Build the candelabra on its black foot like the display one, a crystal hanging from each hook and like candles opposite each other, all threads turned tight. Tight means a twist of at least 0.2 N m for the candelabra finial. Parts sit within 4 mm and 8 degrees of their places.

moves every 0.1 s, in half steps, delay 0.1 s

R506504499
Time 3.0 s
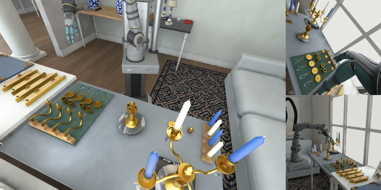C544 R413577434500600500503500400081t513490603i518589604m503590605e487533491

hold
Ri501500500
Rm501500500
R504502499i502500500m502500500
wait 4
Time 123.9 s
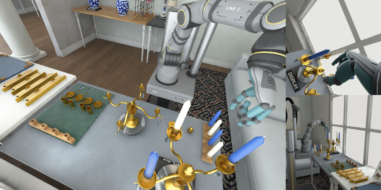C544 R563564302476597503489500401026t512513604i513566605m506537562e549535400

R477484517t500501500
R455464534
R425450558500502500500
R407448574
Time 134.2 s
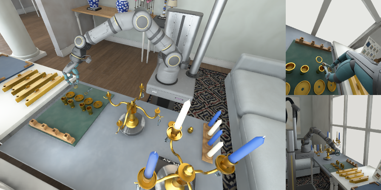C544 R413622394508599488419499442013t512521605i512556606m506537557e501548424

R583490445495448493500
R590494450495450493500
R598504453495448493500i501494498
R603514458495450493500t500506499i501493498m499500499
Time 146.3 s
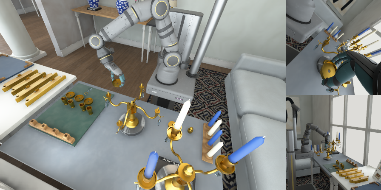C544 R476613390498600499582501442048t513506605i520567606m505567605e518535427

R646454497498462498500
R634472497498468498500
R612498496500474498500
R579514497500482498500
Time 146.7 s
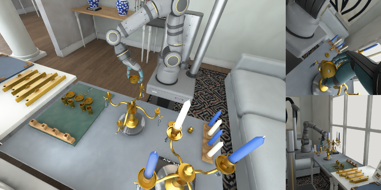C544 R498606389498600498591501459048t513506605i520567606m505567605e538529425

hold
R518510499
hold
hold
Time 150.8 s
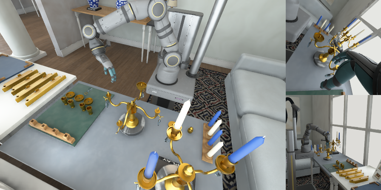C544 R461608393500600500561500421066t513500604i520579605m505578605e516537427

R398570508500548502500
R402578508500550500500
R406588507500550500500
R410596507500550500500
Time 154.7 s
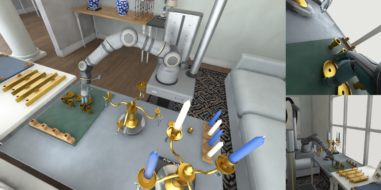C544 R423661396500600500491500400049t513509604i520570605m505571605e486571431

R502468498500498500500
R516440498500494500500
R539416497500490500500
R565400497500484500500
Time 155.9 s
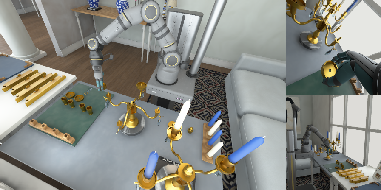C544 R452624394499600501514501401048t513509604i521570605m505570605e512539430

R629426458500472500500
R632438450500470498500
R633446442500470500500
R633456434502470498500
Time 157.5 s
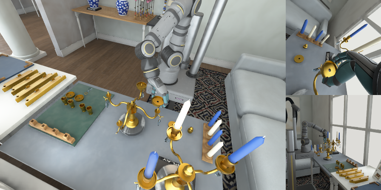C544 R524606350497600502563503423048t514509604i521570605m505570605e550529424

R501508496
hold
hold
R496510497498500500500
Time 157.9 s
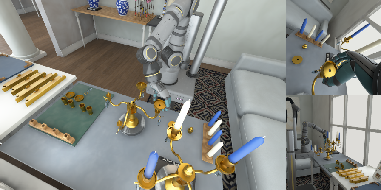C544 R525608348497600501564503423048t513509604i521570605m505570605e549529423

R494516497
R492522497
R494524497
R496528497
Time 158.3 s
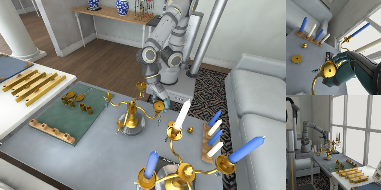C544 R524610348497600500564502423048t513509604i521570605m505570605e548529423

R498532500
R498536500
R498534500
R498526500
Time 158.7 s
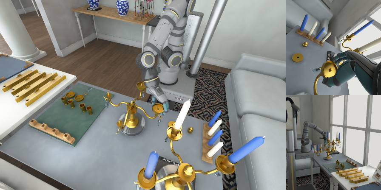C544 R524615348497600500564502423048t513509604i521570605m505570605e545529422

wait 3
Rt501508500i499495500m500496500
Rt500503500i500498500m500499500
Rt500499500i500501500m500501500
R498500498t500499500i500501500m500501500
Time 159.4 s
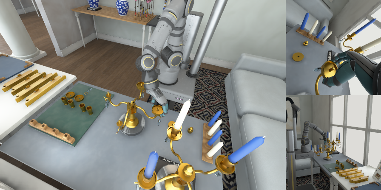C544 R524617348497600500564502423050t513508605i521570605m505571605e543529421

R498476500t500498500i500502500m500502500
R493452503498502500500t500498500i500503500m500502500
R472440528498510500500t500494500i500506500m500505500
R446448555500520500500t500493500i500506500m500506500e566500517
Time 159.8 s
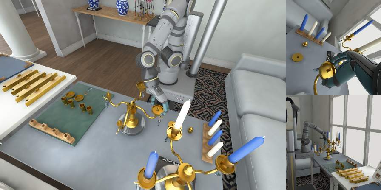C544 R524612348497600500564502423055t513506605i521573605m506573605e545529422

R418466581500530500500t500495500e559502512
R399484597500538498500
R391498602500542498500i499500500
R385506601500544498500
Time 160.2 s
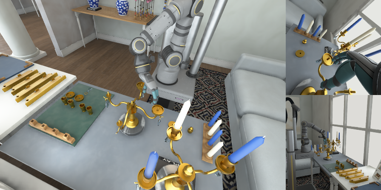C544 R512607360497600500551501414066t513500605i521578605m506578605e553529424

R381510598502546498500
R376514593502548498500
R372516587502550500500
R369520580500550500500
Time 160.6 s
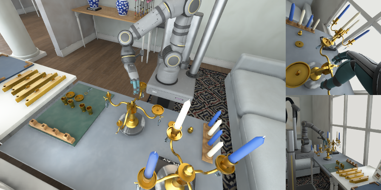C544 R493607375499600500528501404066t513500605i520578605m506578605e550529425

R368524574500550500500
R367528570500552500500
R366534564500552500500
R365540556500552500500
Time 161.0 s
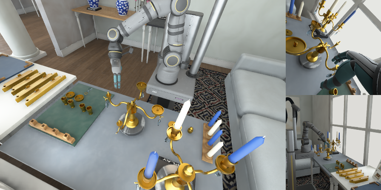C544 R473611387499600500500500400066t513500605i520578605m506578605e539529426

R364548549500552500500
R363554543500552500500e410530522
R363562537500552502500e408538521
R364568531500552502500
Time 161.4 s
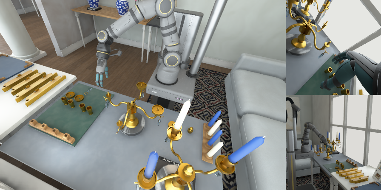C544 R452618395501600500473500404066t513500605i520578605m506578605e525533429

R367576526500550502500
R370582520500550502500
R372588516500548502500
R377594513500546502500
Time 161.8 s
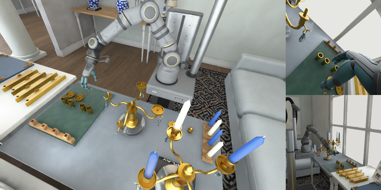C544 R431629400501600500448500415066t513500605i520578605m506578605e510541431

R383600510500544502500
R392606505500540502500
R413604502500534502500
R436594497500526502500
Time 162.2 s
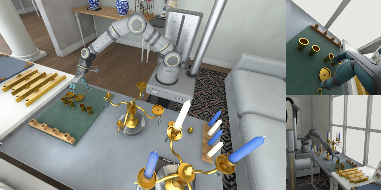C544 R413644402501600500429500429066t513500605i520578605m506578605e496554430

R464566495
hold
R495514495
hold
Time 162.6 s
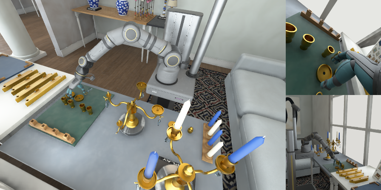C544 R407654402501600500423500436066t513500605i520578605m506578605e489564428

hold
hold
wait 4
R502518502
R503534505
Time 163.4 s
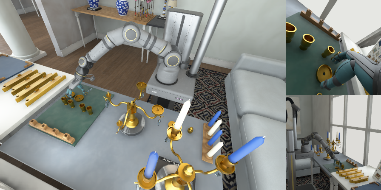C544 R406654402500600500423500436066t513500605i520578605m506578605e489565428

R503546505
R504544503
R502530500
hold
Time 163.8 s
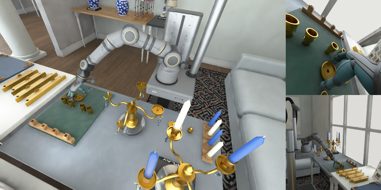C544 R407659403500600500423500436066t513500605i520578605m506578605e488568430

hold
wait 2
Rt500505500i500495500m500495500
hold
Rt500505500i500495500m500495500
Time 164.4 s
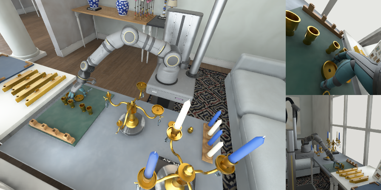C544 R407661403500600500423500436064t513501605i520577605m506577605e487569430

Rt500505500i500495500m500495500
Rt500504500i500495500m500495500
Rt500504500i500495500m500495500
Rt500499500i501500500m500498500
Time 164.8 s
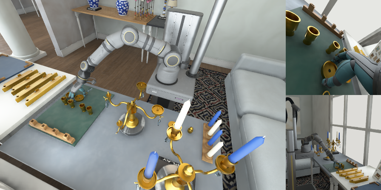C544 R407661403500600500423500436052t513506605i520571605m505571605e487569430

Rt500504500i500499500
Rt500509500i500497500m500498500
Rt501513499i499495499m500496499
Rt501511499i499495500
Rt501511499i499493500m500494499
R500490498i500493500
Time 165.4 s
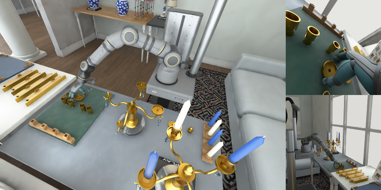C544 R407661403500600500423500436049t513508604i520570605m505570605e487569430

R503470496500498500500t500511499
R510442489500494500500
R521416477500488500500
R538398463502482500500
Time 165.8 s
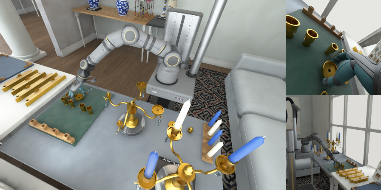C544 R407658402500600499424500435049t513508604i520569606m505570605e488566429

R549386450500476500500
R559382444500472498500
R563380438500468498500
R566384435500466498500
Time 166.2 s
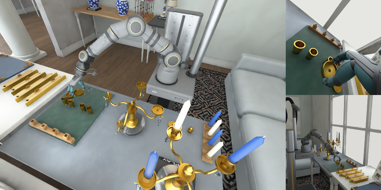C544 R414641396500600500432500427049t512508604i520569606m506570605e496554427

R570386431500464498500
R573392428500464498500
R577398424500464498500
R582408419502462498500
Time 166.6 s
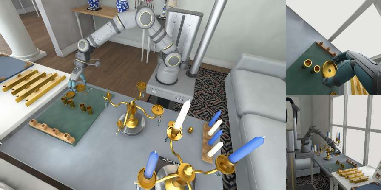C544 R424622386500600500446500416049t512508604i520569606m506570605e505544425

R589418414502462498500
R594428408502462498500
R598438405500462498500
R601450403500462498500
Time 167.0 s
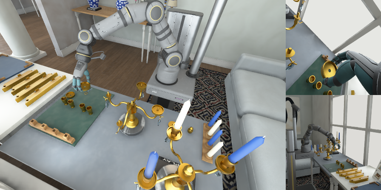C544 R438608373501600501464501407049t512508604i520569606m506570605e514538422

R603460400500462498500
R604470396500464498500
R606478394500464498500
R606486396500466498500
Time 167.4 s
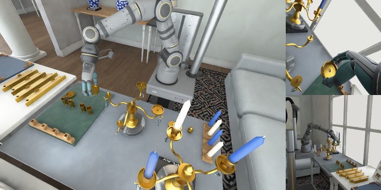C544 R454601357501600502484502401049t512508604i520569606m506570605e521535419

R608494396500466500500
R605508398500468500500
R603524400500470500500t502511499
R589542414500474498500
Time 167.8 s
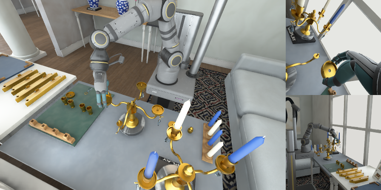C544 R470599341501600502502502400049t512508604i520569606m506570605e524534416

R566558435500480498500
R542558460500486500500
R521542481500492500500
hold
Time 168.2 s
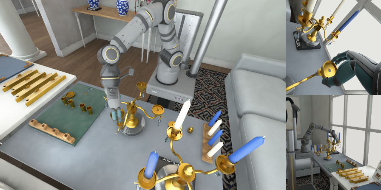C544 R482606329501600503515503401049t514508604i520569606m506569605e522536411

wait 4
R498502500
Rt500511499
R498504502
hold
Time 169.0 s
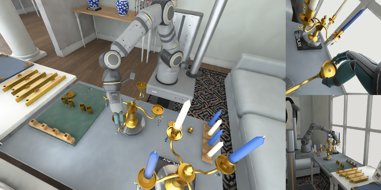C544 R483608328501600503517503401049t513508604i520569606m506569605e521537411

hold
hold
R498506500498500498500
R498510502497500495500
R498516502
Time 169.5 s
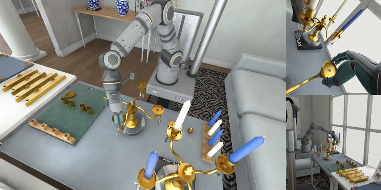C544 R483609329501600502517502401049t513508604i520569606m506569605e521537411

R498520502
R500526502
R500532502
R500534500
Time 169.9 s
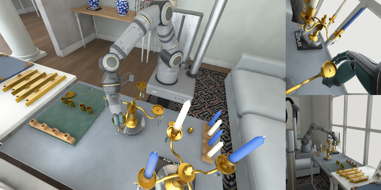C544 R483612329503600501517501401049t513508604i520569606m506569605e520537411

R500534500
R500526500
hold
hold
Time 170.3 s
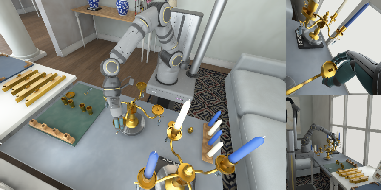C544 R483616329503600501517501401049t513508604i520569606m506569605e518538410

Rt499511499
hold
hold
Rt500506500i500497500m500497500
